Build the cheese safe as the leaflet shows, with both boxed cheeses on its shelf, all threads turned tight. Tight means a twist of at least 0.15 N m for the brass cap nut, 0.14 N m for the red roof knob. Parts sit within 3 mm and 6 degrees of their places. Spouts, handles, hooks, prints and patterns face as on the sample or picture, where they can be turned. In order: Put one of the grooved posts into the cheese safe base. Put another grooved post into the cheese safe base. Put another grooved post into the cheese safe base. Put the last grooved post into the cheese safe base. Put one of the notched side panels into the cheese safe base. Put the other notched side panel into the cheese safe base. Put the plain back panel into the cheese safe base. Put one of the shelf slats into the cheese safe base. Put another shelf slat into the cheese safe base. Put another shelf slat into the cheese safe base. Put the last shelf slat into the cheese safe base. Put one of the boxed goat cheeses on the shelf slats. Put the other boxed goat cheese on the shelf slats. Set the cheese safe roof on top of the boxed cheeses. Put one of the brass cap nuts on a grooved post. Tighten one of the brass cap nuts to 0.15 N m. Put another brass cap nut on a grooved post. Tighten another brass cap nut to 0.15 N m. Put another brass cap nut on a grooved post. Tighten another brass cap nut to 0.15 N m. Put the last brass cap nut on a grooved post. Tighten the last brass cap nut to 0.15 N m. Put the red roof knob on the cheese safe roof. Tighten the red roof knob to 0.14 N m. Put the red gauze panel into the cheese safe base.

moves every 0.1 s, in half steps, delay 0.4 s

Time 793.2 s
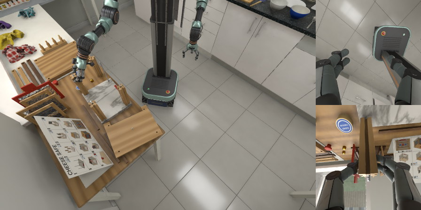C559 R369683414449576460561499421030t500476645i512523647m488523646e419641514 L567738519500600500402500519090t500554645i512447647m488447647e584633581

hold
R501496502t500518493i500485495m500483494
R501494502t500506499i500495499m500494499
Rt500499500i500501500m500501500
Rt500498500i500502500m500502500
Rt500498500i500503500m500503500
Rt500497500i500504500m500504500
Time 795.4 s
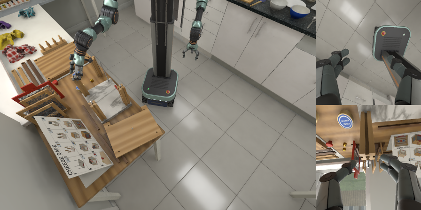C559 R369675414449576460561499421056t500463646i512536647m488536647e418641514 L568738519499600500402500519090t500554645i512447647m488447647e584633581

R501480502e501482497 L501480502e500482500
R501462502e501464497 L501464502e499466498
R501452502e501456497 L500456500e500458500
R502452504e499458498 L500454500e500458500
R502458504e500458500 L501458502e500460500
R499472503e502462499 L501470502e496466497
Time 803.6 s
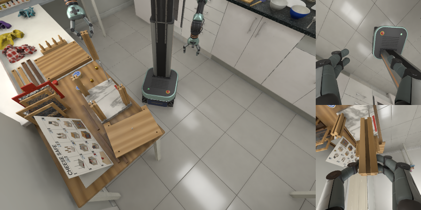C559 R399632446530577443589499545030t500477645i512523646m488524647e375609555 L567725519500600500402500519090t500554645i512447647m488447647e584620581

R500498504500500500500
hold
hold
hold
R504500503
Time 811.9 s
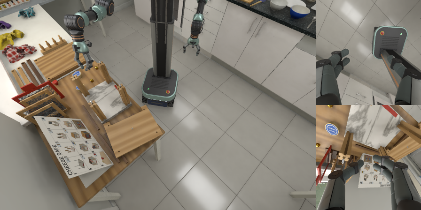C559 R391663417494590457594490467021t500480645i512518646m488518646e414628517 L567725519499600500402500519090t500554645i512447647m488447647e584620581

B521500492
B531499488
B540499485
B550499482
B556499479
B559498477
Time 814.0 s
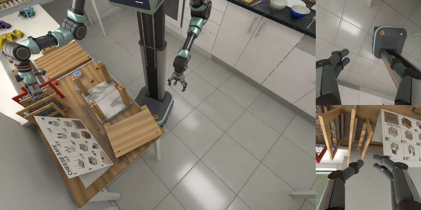C559 R337663366485590459585490448021t500480645i512518646m488518646e381628460 L532725427499600500408500540090t500554645i512447647m488447647e561619486

hold
hold
hold
hold
hold
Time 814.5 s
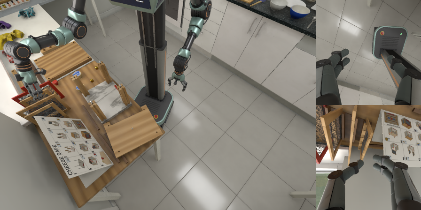C559 R338663366485590459585490448021t500480645i512518646m488518646e381628459 L532725428499600500408500540090t500554645i512447647m488447647e561620485

R498506496500506500500
R495516489500514500500
R491528482501522502500
R487538479499528503500
R486540480497532504500
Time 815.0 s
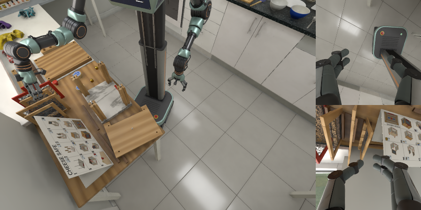C559 R338663366485590459584490447021t500480645i512518646m488518646e381628459 L532725428499600500408500540090t500554645i512447647m488447647e561620485

R488538481497530504500
R490528485497522504500
R495518491498516501500
R496508497498508501500
R500500500
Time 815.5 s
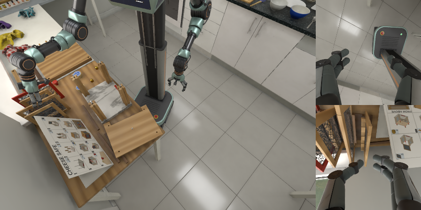C559 R334672361474589463570491429021t500480645i512518646m488518646e385627454 L532725428499600500408500540090t500554645i512447647m488447647e561620485

hold
hold
hold
hold
R499498503
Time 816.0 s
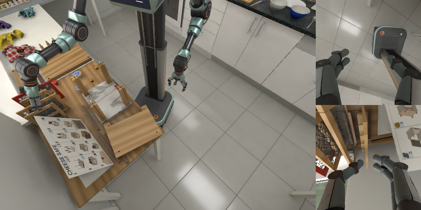C559 R332676359470589465562491422021t500480645i512518646m488518646e387626450 L532725428499600500408500540090t500554645i512447647m488447647e561620485

hold
R498498501
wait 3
R499510503t500501500i500499500m500499500
R498524501500502500500t500509497i500493498m500493498
R498530501t500502500i500499500m500498500
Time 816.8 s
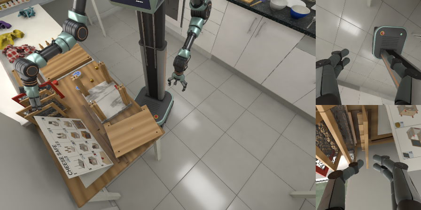C559 R332676359470589465562491422021t500480645i512518646m488518646e387625450 L532725428499600500408500540090t500554645i512447647m488447647e561620485

R501530502t500510497i500492498m500492498
R502524504t500498502i500501501m500501501
R501516502t500504499i500496499m500496499
Rt500496502i500503501m500503501
R501500502t500497501i500502501
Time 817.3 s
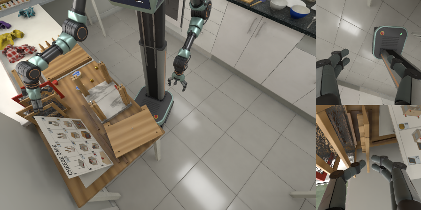C559 R332682359469589465562491422013t500485644i512515645m488515646e387625449 L532725428499600500408500540090t500554645i512447647m488447647e561620485

hold
hold
R501500502t500504500i500496500m500496500
hold
R501500502i500496500
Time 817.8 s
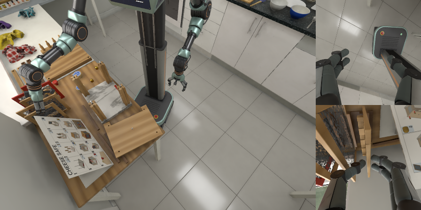C559 R332685359469589465562491422013t500485645i512515646m488515646e387625449 L532725428499600500408500540090t500554645i512447647m488447647e561620485

Rt500504500i500496500m500496500
Rt500504500i500496500m500496500
Rt500499500i500500501m500499500
Rt500508496i500494497m500494497
Rt500517491i500487493m500487494
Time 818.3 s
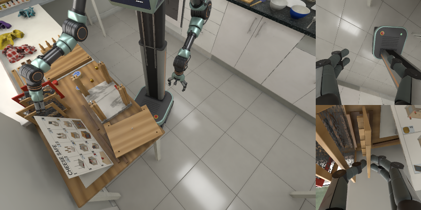C559 R332685359469589465562491422006t500488645i512511646m488511646e387625449 L532725428499600500408500540090t500554645i512447647m488447647e561620485

Rt500524486i500481490m500482491
Rm500483492
Rt500522488
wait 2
R501478502
R501456502
R502432504
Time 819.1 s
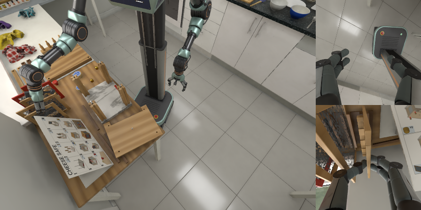C559 R332686359469589465562491422002t500491644i512509646m488509646e387625449 L532725428499600500408500540090t500554645i512447647m488447647e561620485

R503412505503504501500
R506398508503506501500
R512392510500508500500
R516394514500510500500
R517392516503510501500
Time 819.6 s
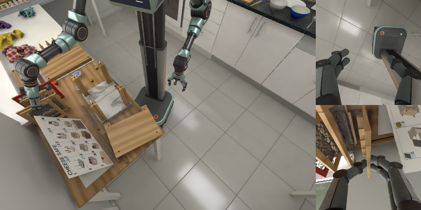C559 R332675359469589465562491422002t500491644i512509646m488509646e387625450 L532725428499600500408500540090t500554645i512447647m488447647e561620485

R515392517503510501500
R515394517501510502500
R515402517501510502500
R514408515503510501500
R513430512
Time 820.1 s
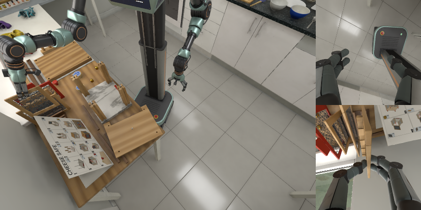C559 R335646362466589469555492417002t500491644i512509646m488509646e387624448 L532725428499600500408500540090t500554645i512447647m488447647e561620485

R508452507500504500500
R503476505
hold
hold
hold
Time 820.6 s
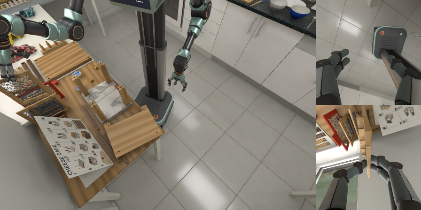C559 R339623366463589473549494413002t500491644i512509646m488509646e387618441 L532725428499600500408500540090t500554645i512447647m488447647e561620485

hold
B495504503
B486510507
B476518512
B467525516
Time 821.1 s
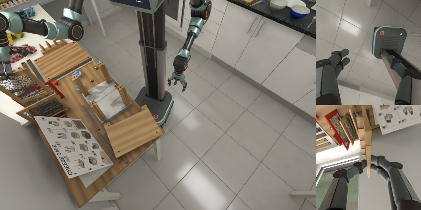C559 R339622366463589473548494412002t500491644i512509646m488509646e386617440 L532725428499600500408500540090t500554645i512447647m488447647e561620485

R518488509 B460530520
B453534524
B450537525
B448538526
Rm500482491 B448538526
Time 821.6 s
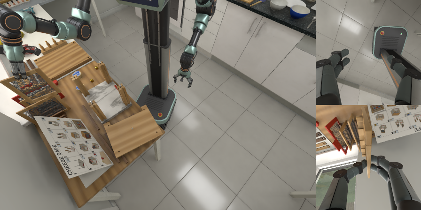C559 R355622367464589472551493415002t500491644i512509646m488509646e398618443 L546725437500600500407500536090t500554645i512447647m488447647e571619494

B451536525
B456533523
B460529521
B468523516
B477517512
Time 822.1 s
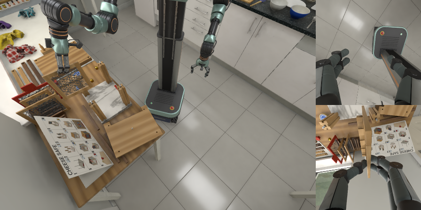C559 R398622374467589468560494420002t500491644i512509646m488509646e431618453 L580725462499600500404499527090t500554645i512447647m488447647e598620521

B487510507
hold
R491504496502500499500
hold
hold
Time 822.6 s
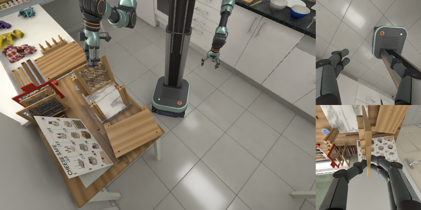C559 R425621382468589466565494424002t500491644i512509646m488509646e454617462 L601725481499600499402499521090t500554645i512447647m488447647e616620542

hold
hold
hold
hold
hold
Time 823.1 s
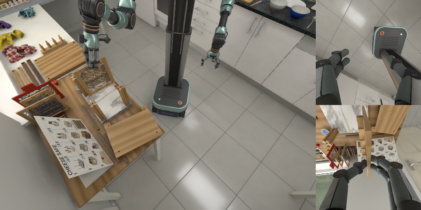C559 R423622380469589467565494424002t500491644i512509646m488509646e456617463 L600725480500600500402500521090t500554645i512447647m488447647e617620543

hold
R501510502
R504524503
R505540502497498499500
R504550500
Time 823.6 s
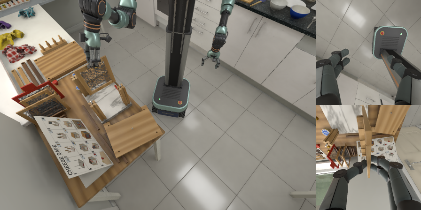C559 R424622381469589467565494424002t500491644i512509646m488509646e456617463 L600725481499600500402500521090t500554645i512447647m488447647e617620543

R502544499
R502530499
R503512501t500521489
hold
hold
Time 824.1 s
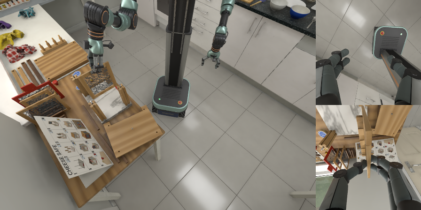C559 R425632381470589466565493425002t500491644i512509646m488509646e457621466 L601725481499600500402500521090t500554645i512447647m488447647e617620543

hold
R499498503
hold
R498500501
R500504500
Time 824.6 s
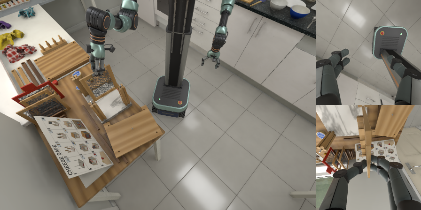C559 R425634380470589465565493425002t500490644i512509646m488509646e457622468 L600725481499600500402500521090t500554645i512447647m488447647e617620543

R501506502
R502508504
R501508502
R501508502497500499500
R501504502
hold
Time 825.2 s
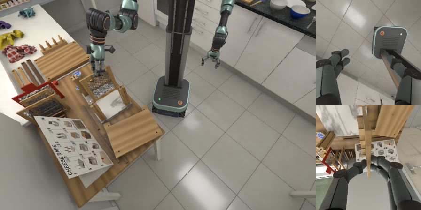C559 R425636380470589465565493425002t500490644i512509646m488509646e457623468 L600725481499600500402500521090t500554645i512447647m488447647e617620543

hold
R502516504
R502536504
R499550503
R499558503
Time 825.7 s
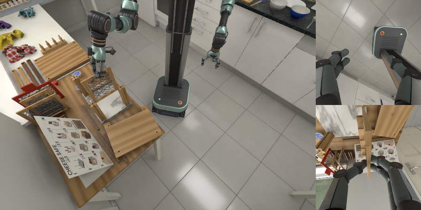C559 R425638380470588464565492425002t500490644i512509646m488509646e458624469 L600725481499600500402500521090t500554645i512447647m488447647e617620543

R500562504
R502562504500498500500
R502564504
R501562502500500500500
R501562502
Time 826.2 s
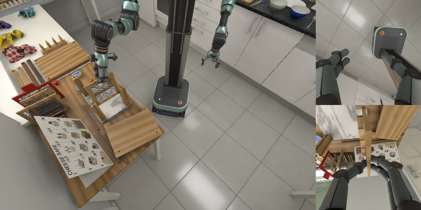C559 R425649380470589465565492425002t500490644i512509646m488509646e459626473 L600725481499600500402500521090t500554645i512447647m488447647e617620543

R501560502
R502558504
R500556504
R499540503
R501524502
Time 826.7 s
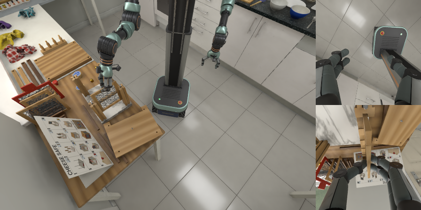C559 R425667380470589465566492425002t500490644i512509646m488509646e460629477 L600725481499600500402500521090t500554645i512447647m488447647e617620543

R501516502
R499514503
R499506503
hold
hold
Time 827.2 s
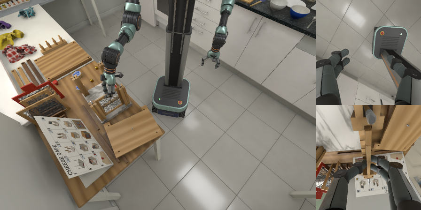C559 R425680380470589465566492425002t500490644i512509646m488509646e461630478 L600725481499600500402500521090t500554645i512447647m488447647e617620543

Rt500511495i500491496m500490496
R501496502t500499500i500499500m500499500
Rt500499500i500501500m500501500
Rt500498500i500503500m500503500
Rt500497500i500504500m500504500
Rt500494500i500507500m500507500
Rt500494500
Rt500495500i500505500m500505500
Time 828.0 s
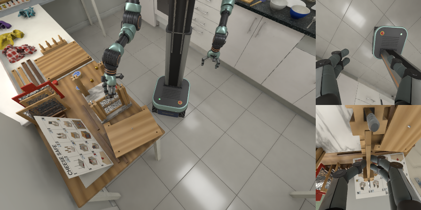C559 R425682380470589465566492425005t500488645i512510646m488510646e461631478 L600725481499600500402500521090t500554645i512447647m488447647e617620543

R499494503
R499478503
R499462503500502500500
R495456507496518496500
R490460516492536488500
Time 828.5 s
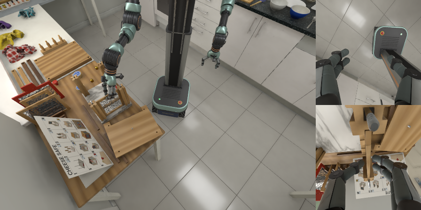C559 R425682380470589465566492425019t500482645i512517646m488517646e461630478 L600725481499600500402500521090t500554645i512447647m488447647e617620543

R481466525487548484500
R474474533484554481500
R472482537484554481500
R471486539485556483500
R471486539485558483500
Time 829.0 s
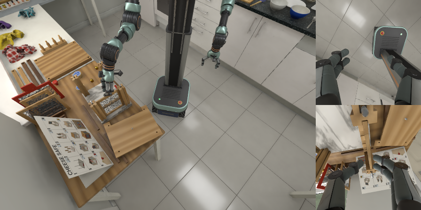C559 R424674382469589466554487417021t500480645i512519646m488519646e460630478 L600725481499600500402500521090t500554645i512447647m488447647e617620543

R472490539485556483500
R470490538483556484500
R471492539483556484500
R471490539483556484500
R471492539483556484500
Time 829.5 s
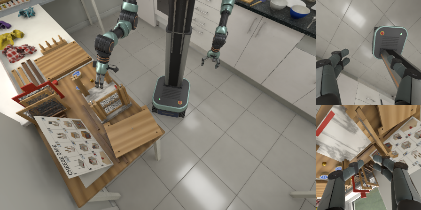C559 R416669391467589470502469405021t500480645i512519646m488519646e454632485 L600725481499600500402500521090t500554645i512447647m488447647e617620543

R469492540481558485500
R471494539482556487500
R469492540482558487500
R469492540482558487500
R471492539480558488500
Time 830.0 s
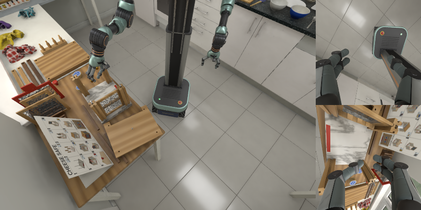C559 R408667402465590473450458424021t500480645i512519646m488519646e446633492 L600725481499600500402500521090t500554645i512447647m488447647e617620543

R471494539480558488500
R471494539480556488500
R471494539481556489500
R473492536481552489500
R476494532482548491500
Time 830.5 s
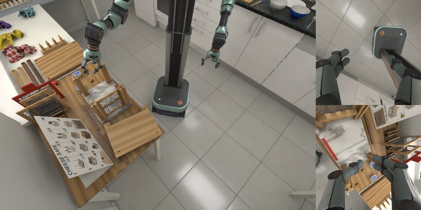C559 R400665412463590477415457470021t500480645i512519646m488519646e437632501 L600725481499600500402500521090t500554645i512447647m488447647e617620543

R483494524486536494500
R490496516491524496500
R496496509
R499498503500502500500
hold
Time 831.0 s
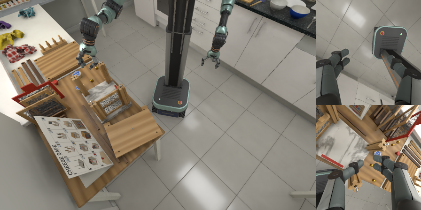C559 R392664422461590480409465522021t500480645i512519646m488519646e428628510 L600725481500600500402500521090t500554645i512447647m488447647e617620543

hold
hold
B502495502
B505485506
B509473511
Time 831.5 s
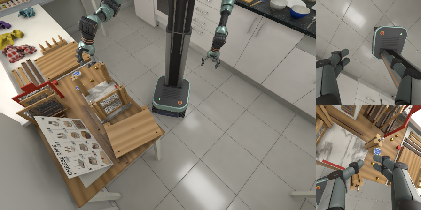C559 R390664424460590480411468533021t500480645i512519646m488519646e426626512 L600725481500600500402500521090t500554645i512447647m488447647e617620543

B513464515
B517455518
B519448520
B521442523
B522439525
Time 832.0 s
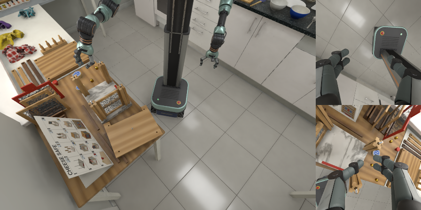C559 R388662421460589480411467531021t500480645i512519646m488519646e420627510 L596725481499600499402499519090t500554645i512447647m488447647e611620544

B523438526
B522441525
B521443524
B520446522
B518452520
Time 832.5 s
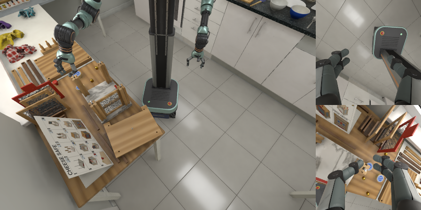C559 R364663404462590477408468524021t500480645i512519646m488519646e391627495 L568725481499600499401499511090t500554645i512447647m488447647e578620545

B515461516
B511469513
B507479509
B504489505
hold
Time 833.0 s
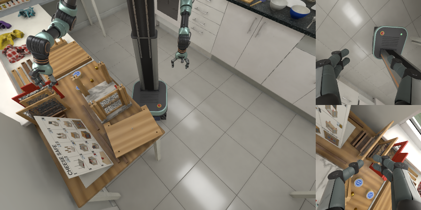C559 R342664383465590474407468516021t500480645i512519646m488519646e362627477 L538725478500600500400500502090t500554645i512447647m488447647e544620543

hold
hold
hold
hold
R493504504497508499500
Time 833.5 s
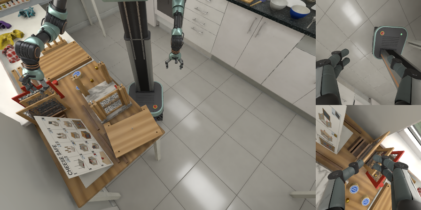C559 R336664376466590472406468513021t500480645i512519646m488519646e353627470 L529725477500600500400500499090t500554645i512447647m488447647e533620541

R489508510496516496500
R484512517492526493500
R480516522487534493500
R474522524484542490500
R469524527484548490500
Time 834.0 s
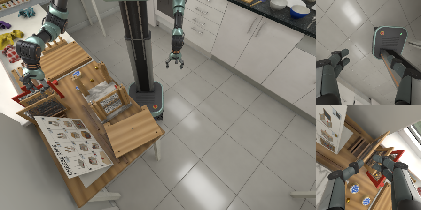C559 R336664377465590473406468516021t500480645i512519646m488519646e353627471 L530725477500600500400500499090t500554645i512447647m488447647e533620542

R465526529483550488500
R466526526483548488500
R471524523484544490500
R477518521486538494500
R484512517491528496500
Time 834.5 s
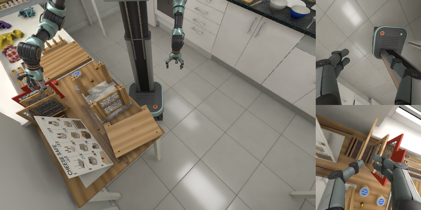C559 R330670382463589475416479550021t500480645i512519646m488519646e348624476 L530725477500600499400500499090t500554645i512447647m488447647e533620542

R490508512494518496500
hold
hold
R501498502500500500500
hold
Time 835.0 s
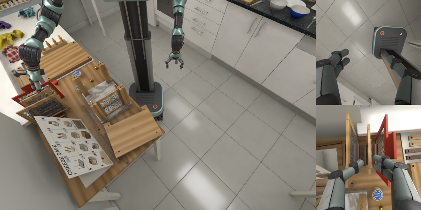C559 R322676388461589477439494579021t500480645i512519646m488519646e344621481 L530725477500600499400500499090t500554645i512447647m488447647e533620542

R503500501t500503500i500497500m500497500
R503510501500502500500t500502500i500498500m500498500
R503522501t500510497i500492498m500492498
R503530501t500501500i500499500m500499500
R501530502t500509497i500493498m500493498
R501522502t500496502i500502501m500502501
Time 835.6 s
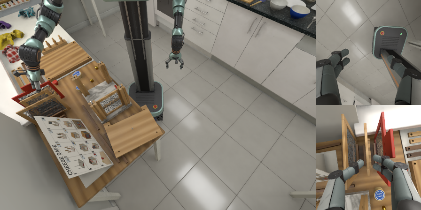C559 R322677389461589477442496582019t500482645i512518646m488518646e343621482 L530725477500600499400500499090t500554645i512447647m488447647e533620542

R501514502t500503499i500497499m500497499
R503506501t500495502i500503501m500503501
hold
hold
hold
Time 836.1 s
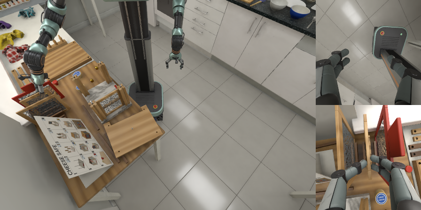C559 R322684389461589477443496582009t500487644i512513645m488513645e347624481 L530725477500600499400500499090t500554645i512447647m488447647e533620542

Rm500501501
hold
hold
R503498501
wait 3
R501500502t500504501i500496501m500494500
hold
R501500502t500505500i500496500m500494500
Rt500506500i500494500m500494500
Rt500506500i500494500m500494500
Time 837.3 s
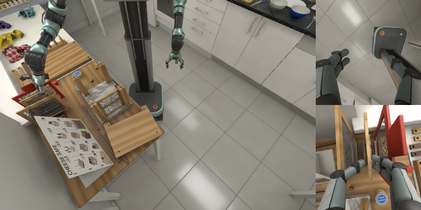C559 R322685389461589477443496582015t500484645i512515646m488516647e348625481 L530725477500600499400500499090t500554645i512447647m488447647e533620542

Rt500502499i500499499m500498499
Rt500510494i500493496m500491495
Rt500520489i500486493m500484492
Rt500526485i500481490m500480489
Rt500524486m500480490
